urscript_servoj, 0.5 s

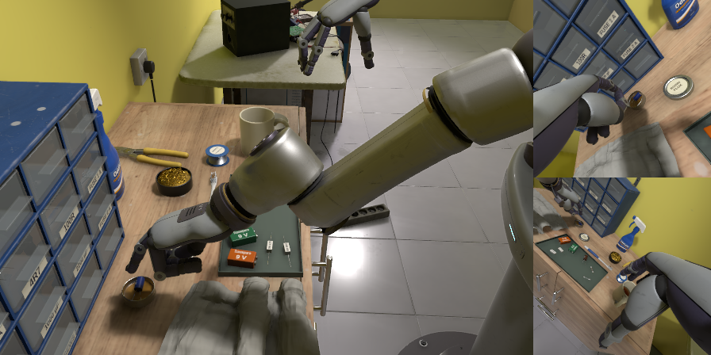R joints -36 25 102 -37 32 31, 517 0 239, 0 0 -100, 88 47 0, 106, tips 16 -12 136, 28 115 137, 6 116 138, -18 116 134. L joints 21 37 98 -124 17 100, 652 454 61, 10 19 -98, -96 -23 -14, 0, tips 37 -86 104, 29 -125 132, 5 -27 84, -11 -25 78. Camera 394 842 565, 25 -78 -58, -95 -30 0
servoj([-0.6260, 0.4347, 1.7870, -0.6531, 0.5512, 0.5364]) # right
rq_move(0) # right
set_thumb([0.016, -0.012, 0.136]) # right
set_index([0.028, 0.115, 0.137]) # right
set_middle([0.006, 0.116, 0.138]) # right
set_ring([-0.018, 0.116, 0.134]) # right
servoj([0.3660, 0.6443, 1.7066, -2.1672, 0.2939, 1.7436]) # left
rq_move(255) # left
set_thumb([0.037, -0.086, 0.104]) # left
set_index([0.029, -0.125, 0.132]) # left
set_middle([0.005, -0.027, 0.084]) # left
set_ring([-0.011, -0.025, 0.078]) # left

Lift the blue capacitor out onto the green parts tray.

servoj([0.4288, 0.7116, 1.6866, -2.4295, 0.2677, 2.1655]) # left
set_thumb([0.036, -0.086, 0.104]) # left
set_ring([-0.011, -0.025, 0.077]) # left
